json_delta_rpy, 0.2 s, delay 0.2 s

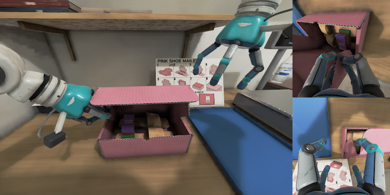R 413 -208 263, 3 18 -98, 67 73 15, 94, tips 0 -54 123, 53 0 123, 0 54 123, -54 0 123. L 415 107 155, 45 -50 -74, -51 54 -67, 0, tips 0 5 115, 11 0 121, 0 -9 120, -10 0 117. Base. Head -3 29. Camera 166 -5 341, 88 -4 -48, -5 -100 0

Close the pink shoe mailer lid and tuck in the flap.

{"right": {"position": {"x": 0.6, "y": 29.5, "z": 4.5}, "rotation": {"roll": -1.6, "pitch": 0.9, "yaw": 0.1}}, "left": {"thumb": {"thumb_x": 0.0, "thumb_y": 0.0, "thumb_z": -1.0}, "ring": {"ring_x": 0.0, "ring_y": 0.0, "ring_z": 1.0}}}
